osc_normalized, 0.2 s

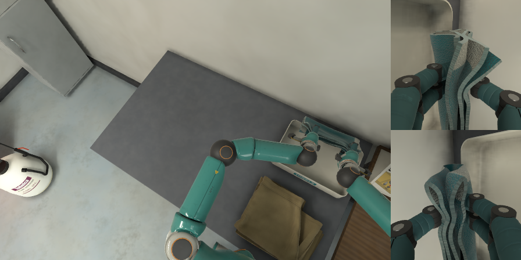R 734 -133 129, 75 -2 -66, -66 1 -75, 5, tips 0 -16 147, 12 6 147, -12 6 147. L 733 19 126, 75 0 -66, 66 0 75, 6, tips 0 16 147, 12 -7 147, -12 -7 147. Base. Camera 178 138 1170, 28 29 -92, 53 -84 -10

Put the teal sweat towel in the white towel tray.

[-0.046, 0.003, -0.044, 0.002, -0.012, 0.003, 1.00, 0.000, 0.000, 0.000, 0.000, 0.000, 0.000, 0.000, 0.000, 0.000, -0.044, 0.001, -0.043, 0.004, -0.012, -0.003, 1.00, 0.000, 0.000, 0.000, 0.000, 0.000, 0.000, 0.000, 0.000, 0.000, 0.000, 0.000, 0.000]
